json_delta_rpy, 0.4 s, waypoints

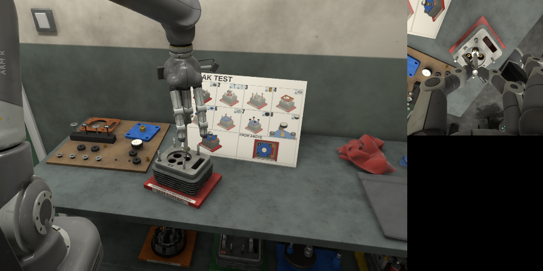R 471 -255 239, 0 0 -100, -95 -30 0, 5, tips 0 -16 175, 30 95 177, 0 13 176, -30 99 175. Base. Camera -267 -322 622, 86 1 -52, 1 -100 0

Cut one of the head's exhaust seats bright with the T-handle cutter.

{"arm": {"position": {"x": 0.3, "y": 0.4, "z": 25.4}, "rotation": {"roll": -0.1, "pitch": 0.2, "yaw": 45.2}, "grip": 0.00, "thumb": {"thumb_x": 0.0, "thumb_y": 34.7, "thumb_z": -20.3}, "index": {"index_x": 0.0, "index_y": -0.3, "index_z": 0.2}, "middle": {"middle_x": 0.0, "middle_y": -48.8, "middle_z": -33.8}, "ring": {"ring_x": 0.0, "ring_y": -0.3, "ring_z": 0.2}}}
